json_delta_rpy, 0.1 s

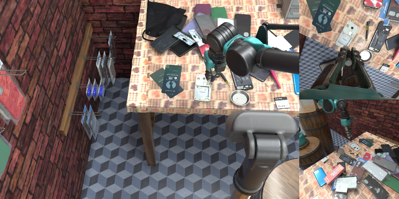R 265 553 132, 10 14 -99, 87 -49 2, 13. Camera -354 90 1116, 32 46 -83, 76 -65 -7

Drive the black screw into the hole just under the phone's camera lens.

{"arm": {"position": {"x": 13.5, "y": -15.4, "z": -3.6}, "rotation": {"roll": -1.2, "pitch": 1.0, "yaw": 0.2}, "grip": 0.00}}
